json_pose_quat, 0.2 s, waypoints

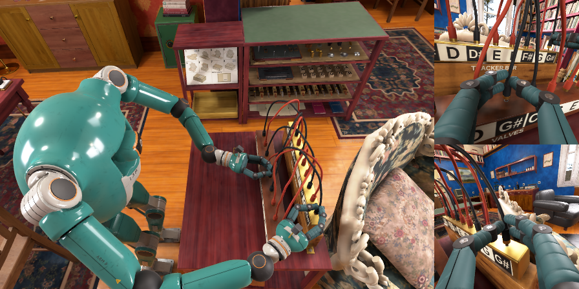R 741 -194 183, 77 64 3, 64 -76 -7, 2, tips 0 -12 145, 12 4 147, -12 11 146. L 628 7 100, 94 -34 -1, -34 -94 7, 3, tips 0 12 145, 12 -5 147, -12 -11 146. Base. Camera 500 -535 888, -6 65 -76, 100 2 -6
{"right": {"position": [0.741, -0.194, 0.183], "rotation": [0.267, -0.662, -0.216, -0.666], "gripper": 0.002, "thumb": [0.000, -0.012, 0.145], "index": [0.012, 0.004, 0.147], "middle": [-0.012, 0.011, 0.146]}, "left": {"position": [0.628, 0.007, 0.100], "rotation": [0.148, 0.703, -0.099, 0.689], "gripper": 0.003, "thumb": [0.000, 0.012, 0.145], "index": [0.012, -0.005, 0.147], "middle": [-0.012, -0.011, 0.146]}, "base": [0.000, 0.000, 0.000]}

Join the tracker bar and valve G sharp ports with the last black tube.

{"right": {"position": [0.741, -0.195, 0.179], "rotation": [0.262, -0.662, -0.221, -0.666], "gripper": 0.000, "thumb": [0.000, 0.009, 0.135], "index": [0.012, -0.013, 0.138], "middle": [-0.012, -0.006, 0.139]}, "left": {"position": [0.627, 0.006, 0.096], "rotation": [0.148, 0.704, -0.099, 0.688], "gripper": 0.000, "thumb": [0.000, -0.010, 0.134], "index": [0.012, 0.013, 0.138], "middle": [-0.012, 0.004, 0.139]}}
